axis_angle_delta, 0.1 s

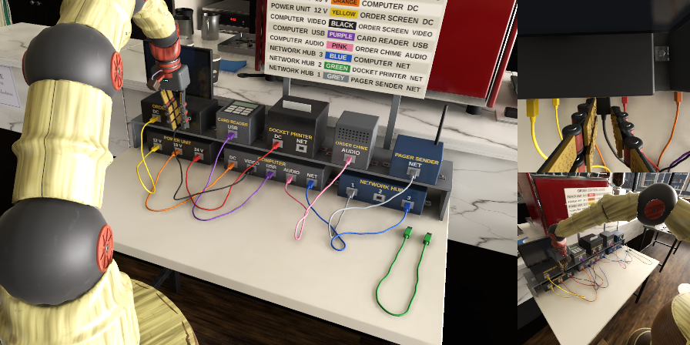R 606 568 146, 17 7 -98, 40 -91 0, 19. Base. Camera -83 -434 682, 62 60 -51, 71 -70 3

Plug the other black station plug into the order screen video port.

position: 0.0 0.0 -0.1; rotation: 1.00 0.10 0.01 0.4; gripper: 3.0
base: 0.0 0.0 0.0
